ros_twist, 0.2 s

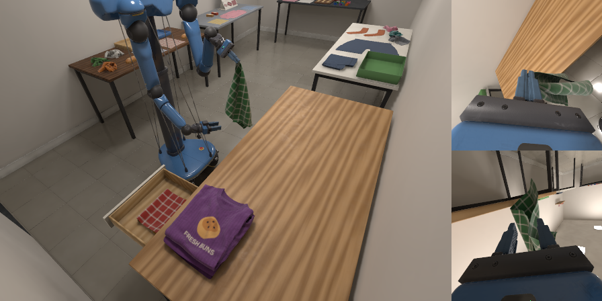R 462 -56 828, 57 81 -15, -81 58 0, 42. L 538 78 1250, 83 -1 -56, -51 -42 -75, 2. Base. Camera 1239 -1086 1798, -42 60 -68, 84 55 -4

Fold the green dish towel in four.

right_twist: {linear: {x: 0.023, y: -0.011, z: 0.044}, angular: {x: 0.08, y: -0.04, z: 0.12}}
right_gripper: {position: 0.039}
left_twist: {linear: {x: 0.009, y: -0.001, z: 0.051}, angular: {x: 0.00, y: -0.07, z: 0.04}}
left_gripper: {position: 0.000}
cmd_vel: {linear: {x: 0.000, y: 0.000}, angular: {z: 0.00}}
